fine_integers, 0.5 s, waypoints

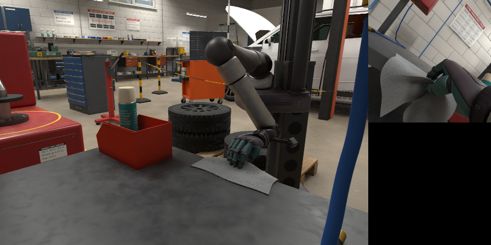R 235 450 5, 52 52 -68, 48 49 73, 3, tips 15 38 124, 21 56 125, 4 57 125, -13 54 122, -28 54 109. Camera 429 1182 346, -3 -97 -26, -100 3 0
23521,45043,526,10018,24345,10516,349,1527,3788,12368,2100,5619,12463,377,5655,12466,-1298,5351,12216,-2809,5420,10922

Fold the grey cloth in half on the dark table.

23253,44656,980,10400,25138,9223,0,1652,4891,12019,2024,4970,12292,380,5384,12384,-1300,5169,12121,-2799,5476,10922
